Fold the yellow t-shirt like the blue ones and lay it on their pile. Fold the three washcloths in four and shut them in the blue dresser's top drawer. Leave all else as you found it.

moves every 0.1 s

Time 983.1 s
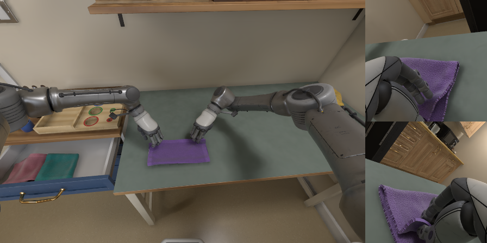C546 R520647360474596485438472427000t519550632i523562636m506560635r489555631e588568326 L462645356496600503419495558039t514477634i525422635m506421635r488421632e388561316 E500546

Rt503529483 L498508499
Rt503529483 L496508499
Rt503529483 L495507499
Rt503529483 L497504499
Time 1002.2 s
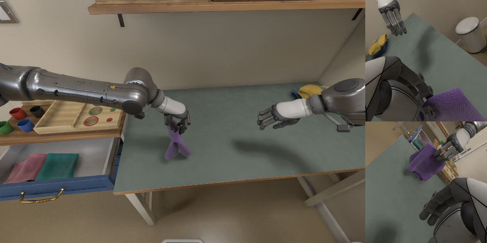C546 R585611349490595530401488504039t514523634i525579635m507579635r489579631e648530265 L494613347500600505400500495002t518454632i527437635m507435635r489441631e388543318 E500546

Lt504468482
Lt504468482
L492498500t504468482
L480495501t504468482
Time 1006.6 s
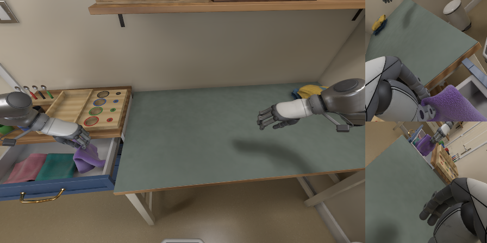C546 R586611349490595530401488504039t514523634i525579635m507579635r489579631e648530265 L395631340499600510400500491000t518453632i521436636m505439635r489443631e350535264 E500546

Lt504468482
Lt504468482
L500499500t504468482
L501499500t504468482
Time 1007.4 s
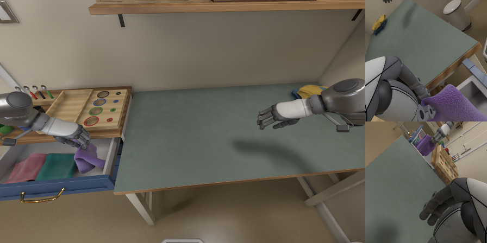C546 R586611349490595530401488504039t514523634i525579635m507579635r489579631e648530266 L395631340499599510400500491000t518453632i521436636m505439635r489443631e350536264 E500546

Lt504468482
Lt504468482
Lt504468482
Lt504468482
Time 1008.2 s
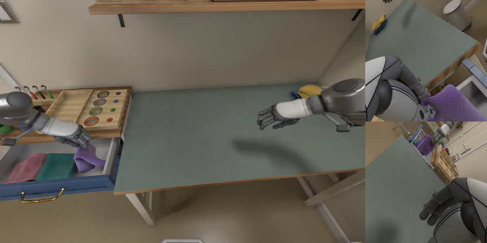C546 R586611349490595530401488504039t514523634i525579635m507579635r489579631e648530266 L395631340499599510400500491000t518453632i521436636m505439635r489443631e350536264 E500546

Lt504468482
Lt504468482
Lt504468482
Lt504468482
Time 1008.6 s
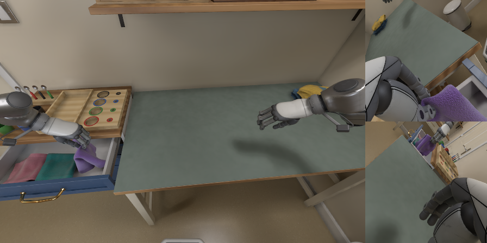C546 R586611349490595530401488504039t514523634i525579635m507579635r489579631e648530266 L395631340499599510400500491000t518453632i521436636m505439635r489443631e350536264 E500546

Lt504468482
Lt504468482
Lt504468482
Lt504468482
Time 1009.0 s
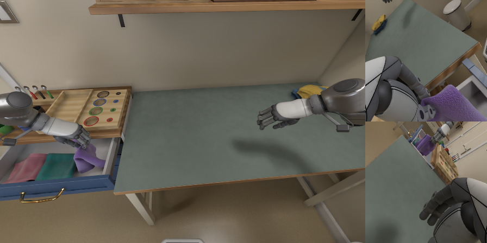C546 R586611349490595530401488504039t514523634i525579635m507579635r489579631e648530266 L395631340499599510400500491000t518453632i521436636m505439635r489443631e350536264 E500546

Lt504468482
Lt504468482
Lt504468482
Lt504468482
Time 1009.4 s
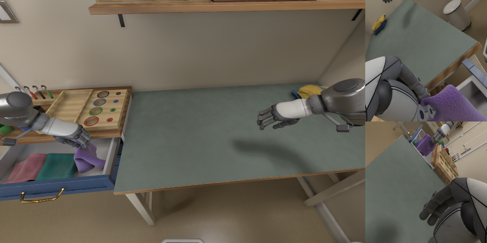C546 R586611349490595530401488504039t514523634i525579635m507579635r489579631e648530266 L395631340499599510400500491000t518453632i521436636m505439635r489443631e350536264 E500546

Lt504468482
Lt504468482
Lt504468482
Lt504468482
Lt504468482
Lt504468482
L501500500500500498500t504468482
L504502501501500495500t504468482
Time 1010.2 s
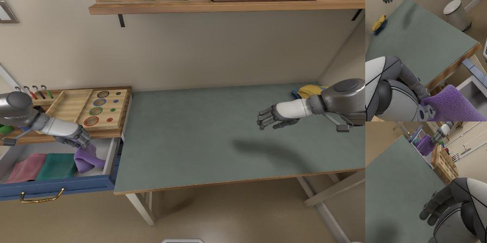C546 R586611349490595530401488504039t514523634i525579635m507579635r489579631e648530266 L395631340500600510400501491000t518453632i521436636m505439635r489443631e350536264 E500546

L505505501501501493500t504468482
L504506500501501493500t504468482
L502507500501500492500t504468482
L501508500501500492500t504468482
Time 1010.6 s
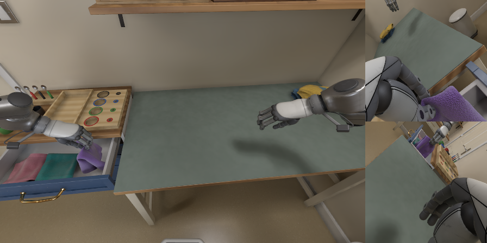C546 R586611349490595530401488504039t514523634i525579635m507579635r489579631e648530265 L397633341509599511401510492000t518452632i521436636m505439635r489443631e350539266 E500546

L500509500501501492500t504468482
L498510499501501492500t504468482
L496511499501501492500t504468482
L495513499501501492500t504468482i500525489
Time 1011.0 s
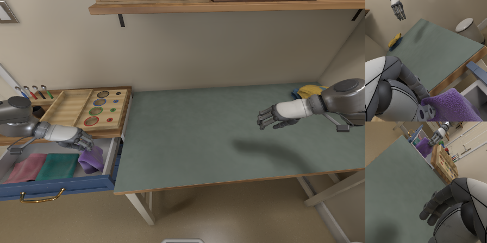C546 R586611349490595530401488504039t514523634i525579635m507579635r489579631e648530266 L397638341522597512403523494000t518452632i521436636m505439635r489443631e350545267 E500546

L493514498500500493500t504468482
Re499501503 L492513498500500494500t504469482e500523501
L491512498501501495500t504469483r500501500e500524499
L490512498501501495500t504469483e500525497
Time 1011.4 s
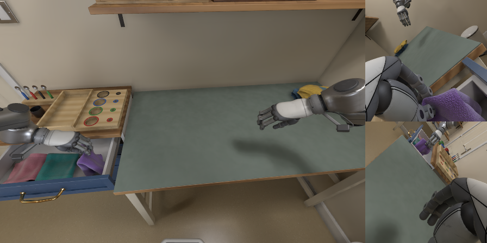C546 R586611349490595530401488504039t514523634i525579635m507579635r489579631e648530265 L394644341532594513406532495000t518452632i526436636m506438635r489443631e350554267 E500546

L490511498501500496500t504469483e501523500
L489511498500500496500t504469483e502522500
L487510498500501497500t504469483e502523499
L486510497500501497500t504469482e502523497
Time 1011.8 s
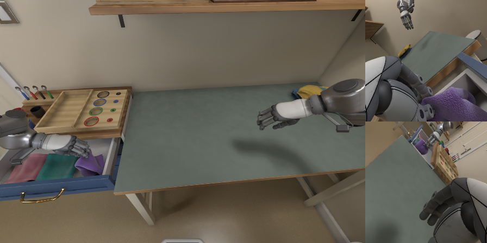C546 R586612349490595530401488504039t514523634i525579635m507579635r489579631e648530266 L389649340537592513408538495000t518451632i526436636m506438635r489444631e350563266 E500546

L490507498501500497500t504469482e502518499
L495503499t504469482e502509501
L499500499500500500500t504469482
L501499499t504469482
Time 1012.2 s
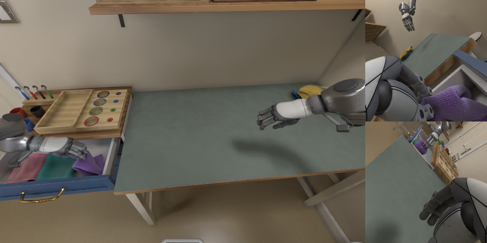C546 R586611349490595530401488504039t514523634i525579635m507579635r489579631e649530266 L386651340540591513409541496000t518451632i526436636m506438635r489444631e350568265 E500546

Lt504469482
Lt504469482
Lt504469482
L502496500t504469482
L505489500t504469482e499500497
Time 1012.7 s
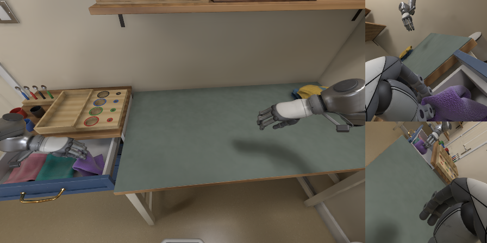C546 R586611349490595530401488504039t514523634i525579635m507579635r489579631e648530266 L386651340540591513409541495000t518451632i526436636m506438635r489444631e350567265 E500546

L507483500t504469482e497500492
L508482499t504469482e497499491
L509483500t504469482e498500493
L509483501t504469482e499501495
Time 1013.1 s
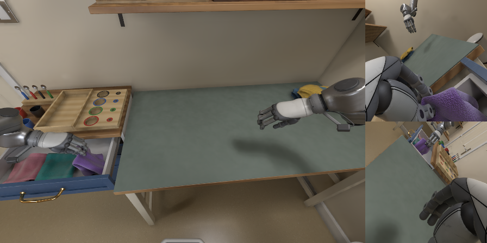C546 R586611349490595530401488504039t514523634i525579635m507579635r489579631e648530266 L390643340539591513409540496000t518451632i526436636m506438635r489444631e349566261 E500546

L509483501t504469482e499501496
L510482501500501499500t504469482
L511482501500501498500t504469482
L511483501t504469482
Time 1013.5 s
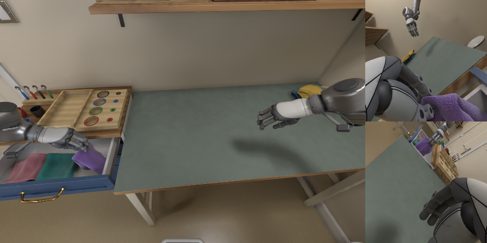C546 R586611349490595530401488504039t514523634i525579635m507579635r489579631e648530266 L394636341541591513409541496000t518451632i526436636m506438635r489444631e348564260 E500546

L512486501501500498500t504469482
L513491501501500497500t504469482e501507500
L515496501500501496500t504469482e502513499
L517500501500501496500t504469482e503517501
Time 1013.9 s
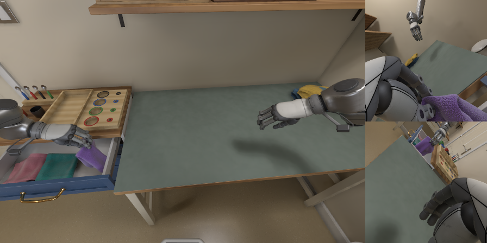C546 R586611349490595530401488504039t514523634i525579635m507579635r489579631e648530266 L399633342544589513411545497000t518451632i526436636m506438635r489444631e348566259 E500546

L515501501501500496500t504469482e503516502
L508500499t504469482
Lt504469482
L500499499t504469482
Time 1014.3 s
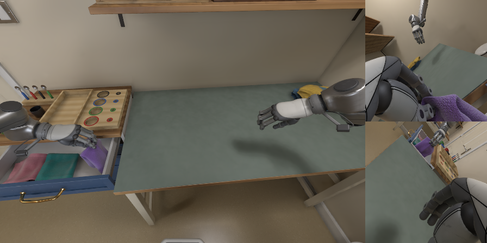C546 R586611349490595530401488504039t514523634i525579635m507579635r489579631e648530266 L404633342547587513412548497000t518451632i526436636m506438635r489444631e349569259 E500546

Lt504469482
Lt504469482
Lt504469482
Lt504469482
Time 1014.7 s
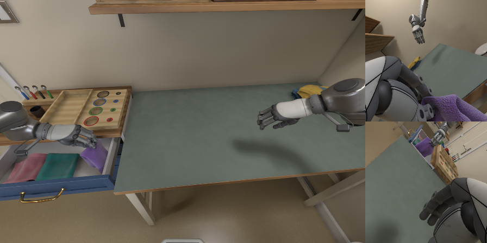C546 R586611349490595530401488504039t514523634i525579635m507579635r489579631e648530266 L403633342547587513412548497000t518451632i526436636m506438635r489444631e349569259 E500546

Lt504469482
Lt504469482
R500499499 Lt504469482
Lt504469482
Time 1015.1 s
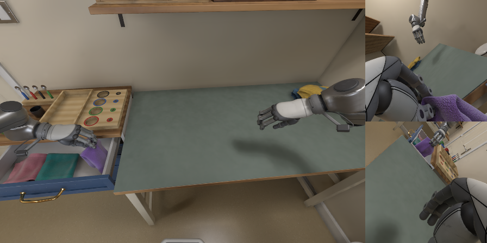C546 R586611349490595530401488504039t514523634i525579635m507579635r489579631e648530266 L403633342547587513412548497000t518451632i526436636m506438635r489444631e349569259 E500546

Lt504469482
Lt504469482
Lt504469482
Lt504469482
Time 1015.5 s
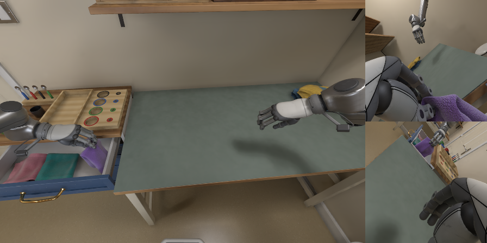C546 R586611349490595530401488504039t514523634i525579635m507579635r489579631e648530266 L403633342547587513412548497000t518451632i526436636m506438635r489444631e349569259 E500546

Lt504469482
L500500499t504469482
L500506499t504469482
L499512499t504469482
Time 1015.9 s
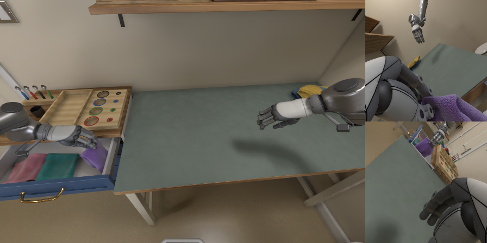C546 R586611349490595530401488504039t514523634i525579635m507579635r489579631e648530266 L403635343547587513412548497000t518451632i526436636m506438635r489444631e349570259 E500546

L498514499t504469482
L496513499t504469482
L492511499t504469482
L488509498t504469482
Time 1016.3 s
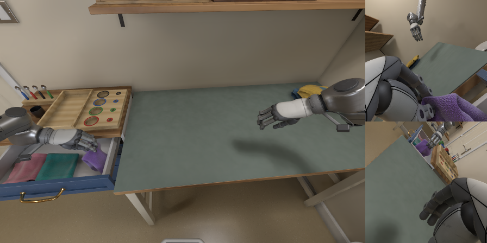C546 R586611349490595530401488504039t514523634i525579635m507579635r489579631e648530266 L401641343547587513412548497000t518451632i526436636m506438635r489444631e350574260 E500546

L486509497t504469482
L486509497t504469482
L486508498t504469482
L486507498t504469482
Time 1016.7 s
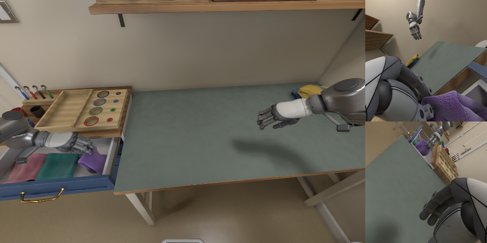C546 R586611349490595530401488504039t514523634i525579635m507579635r489579631e648530266 L394645342547587514412548497000t518451632i526436636m506438635r489444631e351577260 E500546

L487507498t504469482
L487507497t504469482
L487507497t504469482
L487508498499500501500t504469482e503503507
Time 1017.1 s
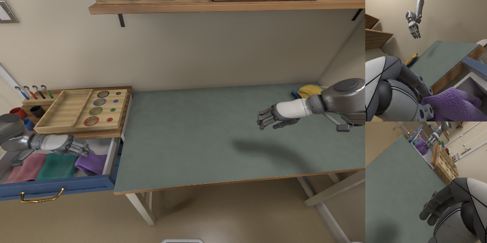C546 R586611349490595530401488504039t514523634i525579635m507579635r489579631e648530266 L389648341547587513412548497000t518451632i526436636m506438635r489444631e351579260 E500546

L487508498t504469482e503503508
L487508498t504469482
L487508497500500499500t504469482
L488509497t504469482
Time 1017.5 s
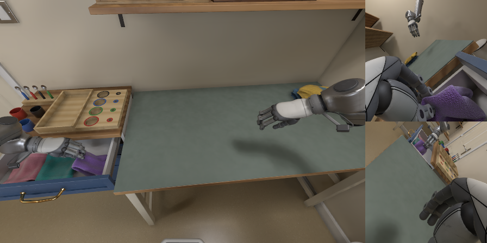C546 R586611349490595530401488504039t514523634i525579635m507579635r489579631e648530266 L383652340548587513413549496000t518451632i526436636m506438635r489444631e353581262 E500546

L488510498499501500500t504469482
L488510498499501500500t504469482
L489510498499500499500t504469482
L490509498t504469482
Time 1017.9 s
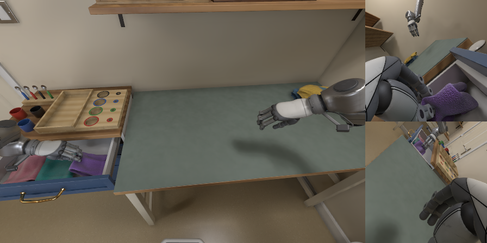C546 R586611349490595530401488504039t514523634i525579635m507579635r489579631e648530266 L378657340549587511413550496000t518451632i526436636m506438635r489444631e355585265 E500546

L494505498t504469482
Lt504469482
L500499499t504469482
Lt504469482
L500500499t504469482
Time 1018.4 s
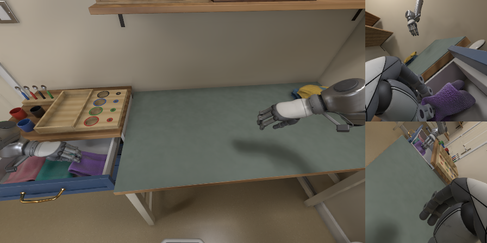C546 R586611349490595530401488504039t514523634i525579635m507579635r489579631e648530266 L377658340549587511413549496000t518451632i526436636m506438635r489444631e356586266 E500546

L498503499500500499500t504469482
L496506499499500499500t504469482
L496508499499500499500t504469482
L497508499499500499500t504469482
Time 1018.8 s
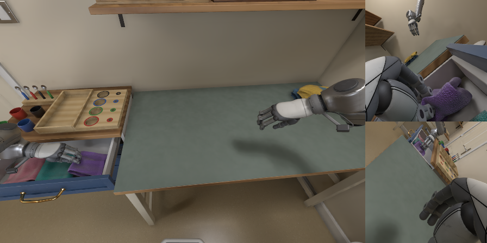C546 R586611349490595530401488504039t514523634i525579635m507579635r489579631e648530266 L375661340550586510414551495000t518451632i526436636m506438635r489444631e358588268 E500546

L498507499t504469482
L500506499t504469482
L500505499t504469482
L501505499t504469482
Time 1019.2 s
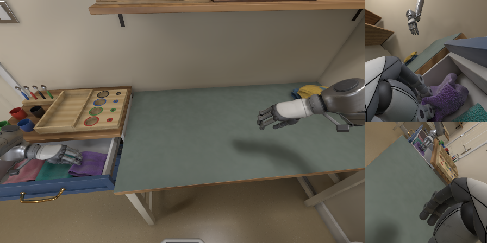C546 R586611349490595530401488504039t514523634i525579635m507579635r489579631e648530266 L375664339550586510414551495000t518451632i526436636m506438635r489444631e360591270 E500546

L501503499t504469482
Lt504469482
Lt504469482
Lt504469482
Lt504469482
Lt504469482
L500498499500500499500t503472485i495522490m500510495
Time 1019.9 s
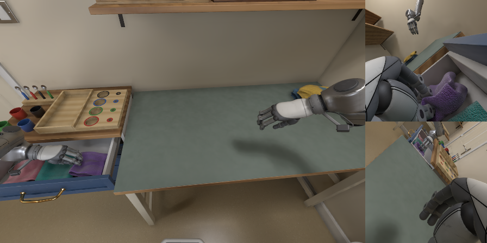C546 R586611349490595530401488504039t514523634i525579635m507579635r489579631e648530266 L375664339550586510414551495000t518451632i526436636m506438635r489444631e360591271 E500546

Lt501486494i497514495m500506497r500497500
L500497499t499505500i500504498m501500499r500493500
Lt498513502i502499499m501496500r500491500
L500497499500501500500t498512502i500501499m501498500r500495500
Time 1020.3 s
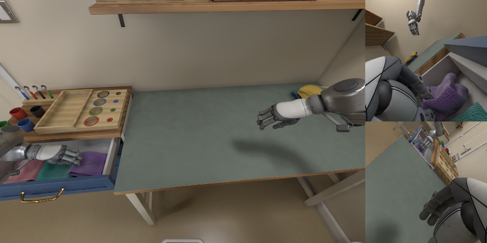C546 R586611349490595530401488504039t514523634i525579635m507579635r489579631e648530266 L375664339551585510414552495008t517460633i525436635m506436635r489436631e360591271 E500546

L501497499t498513502i500496500m501495501r500495500
L500497499t499505500i500497500m500497500
L500497498t499505500i500494500m500495500r500494500
L500497499t500500499i500498500m500498500r500498500
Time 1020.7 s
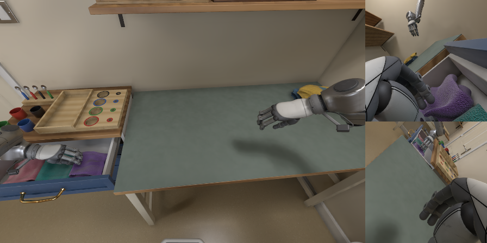C546 R586611349490595530401488504039t514523634i525579635m507579635r489579631e648530266 L375663339551586509414552496021t515468634i525431635m507431635r489431631e360591271 E500546

L500497499t499503500i500496500m500496500r500495500
L499497499r500497500
Lt499505500i500495500m500495500r500495500
L497497499t500503500i500497500m500497500r500498500
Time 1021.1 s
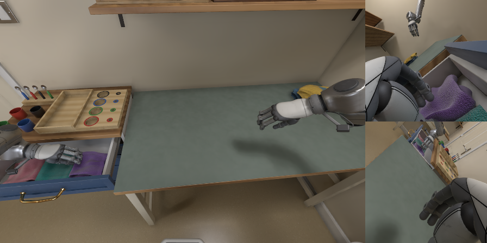C546 R586611349490595530401488504039t514523634i525579635m507579635r489579631e648530266 L374662339551585509414552496029t515472634i525427635m507427635r489426631e360590271 E500546

L494495499500500502500t500503500i500497500m500497500r500497500
L491494498500499504500i500498500e495490500
L490494497500499504500
L489492498500500504500t500501500i500499500m500499500r500499500
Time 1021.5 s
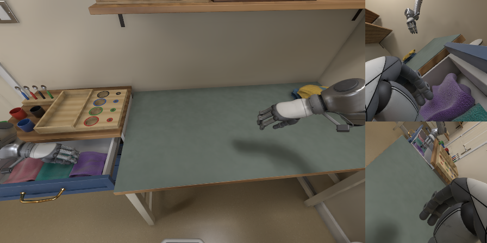C546 R586611349490595530401488504039t514523634i525579635m507579635r489579631e648530266 L370660339547588510412548495033t515474634i525425635m507425635r489424631e358587270 E500546

L487492498500500505500
L485491498501499506500t500501500i500499500m500499500r500499500
L486491497501499506500t500501500
L488488496501499506500
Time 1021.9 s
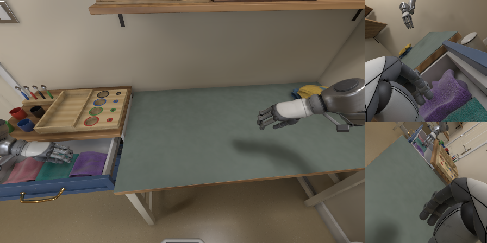C546 R586611349490595530401488504039t514523634i525579635m507579635r489579631e648530266 L364658338540591510409541495035t514475634i525424635m507424635r489423631e355583268 E500546

L491484496501498506500
L494480495501498506500
L495480494501498506500
L495480494501497507500
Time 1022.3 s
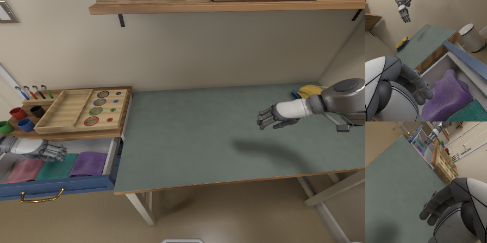C546 R586611349490595530401488504039t514523634i525579635m507579635r489579631e648530266 L360650337530595513405531492035t514475634i525424635m507424635r489423631e351575261 E500546

L495480494501497507500
L496479493502497506500e492473484
L497478491503496504500e492472484
L497477489503495503500
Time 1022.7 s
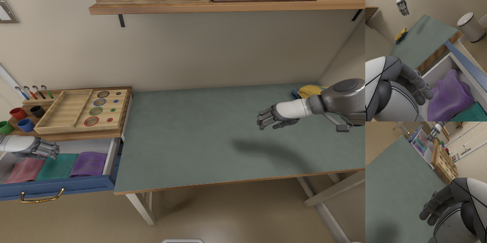C546 R586611349490595530401488504039t514523634i525579635m507579635r489579631e648530266 L358641334521596517404523487035t514475634i525424635m507424635r489423631e347562253 E500546

L498477489503494503500
L498477488503495504500
L498478488503495504500
L499482491502496503500
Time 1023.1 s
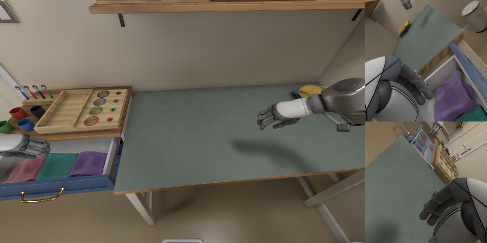C546 R586611349490595530401488504039t514523634i525579635m507579635r489579631e648530266 L356632330513596523404518480035t514475634i525424635m507424635r489423631e345548245 E500546

L500491495
hold
hold
hold
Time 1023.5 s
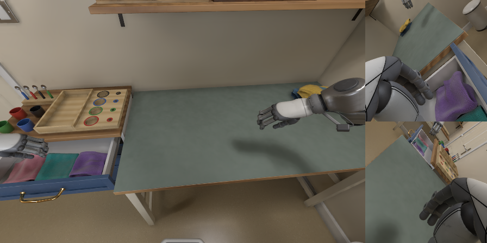C546 R586611349490595530401488504039t514523634i525579635m507579635r489579631e649530266 L357631329513597523404518480035t514475634i525424635m507424635r489423631e345545243 E500546

L498500498499498500500
L493503496497494502500
L486508494494489505500
L478512492492483507500
